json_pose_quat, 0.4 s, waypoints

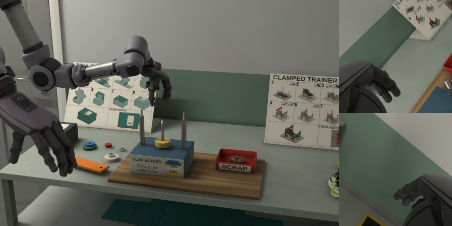R 487 -386 390, 0 0 -100, 100 0 0, 96, tips 15 -12 123, 26 105 124, 5 106 125, -16 106 122, -40 102 103. L 493 417 263, 0 0 -100, -35 -94 0, 61, tips 15 -9 124, 24 -84 126, 5 -85 126, -11 -40 66, -27 -38 60. Base. Camera 918 -1102 763, -23 91 -33, 97 25 0
{"right": {"position": [0.487, -0.386, 0.390], "rotation": [0.000, 0.707, 0.707, 0.000], "gripper": 0.096, "thumb": [0.015, -0.012, 0.123], "index": [0.026, 0.105, 0.124], "middle": [0.005, 0.106, 0.125], "ring": [-0.016, 0.106, 0.122], "little": [-0.040, 0.102, 0.103]}, "left": {"position": [0.493, 0.417, 0.263], "rotation": [0.001, 0.984, -0.177, 0.002], "gripper": 0.061, "thumb": [0.015, -0.009, 0.124], "index": [0.024, -0.084, 0.126], "middle": [0.005, -0.085, 0.126], "ring": [-0.011, -0.040, 0.066], "little": [-0.027, -0.038, 0.060]}, "base": [0.000, 0.000, 0.000]}

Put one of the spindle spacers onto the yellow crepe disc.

{"left": {"position": [0.415, 0.464, 0.259], "rotation": [0.002, 0.984, -0.177, -0.001], "thumb": [0.015, -0.008, 0.124], "ring": [-0.012, -0.040, 0.065]}}
